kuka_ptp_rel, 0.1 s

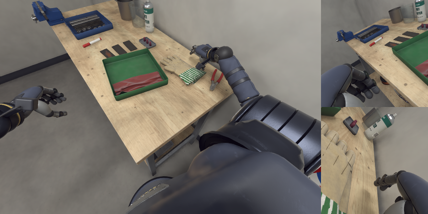R joints -7 45 27 96 39 -48 -10, 506 -615 33, 30 -31 -90, 93 -10 34, 96, tips 15 -12 123, 23 106 124, 6 106 125, -10 40 66, -21 39 60. L joints 101 49 -106 127 -138 47 -90, 510 61 159, 14 -36 -92, -94 25 -24, 36, tips 15 -21 124, 21 -73 126, 4 -73 125, -13 -73 122, -28 -75 109. Torso joints 727. Camera 107 -44 527, 45 -34 -82, -61 -80 0

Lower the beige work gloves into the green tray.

R: PTP_REL {A1 -1.36, A2 -0.83, A3 0.81, A4 1.93, A5 -0.69, A6 -0.48, A7 0.64}
L: GRIP(36.4)
